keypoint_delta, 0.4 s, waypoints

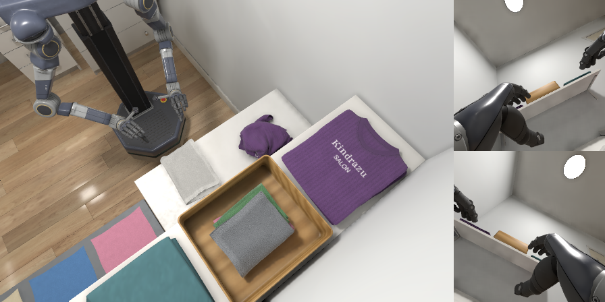R -375 1123 519, 77 8 -63, 5 -100 -6, 79, tips 15 0 125, 22 94 126, 4 94 125, -13 94 122, -28 96 107. L -221 1125 628, 34 10 -93, -5 100 8, 80, tips 15 1 124, 21 -94 126, 4 -94 125, -13 -94 122, -27 -93 108. Base. Camera 1286, 0 93 37, 100 0 0

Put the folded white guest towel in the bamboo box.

R500599501t500501500i500500500m500500500r500500500l500500500 L500599501499505500500496499t500499500i500500500m500500500r500500500l500498499
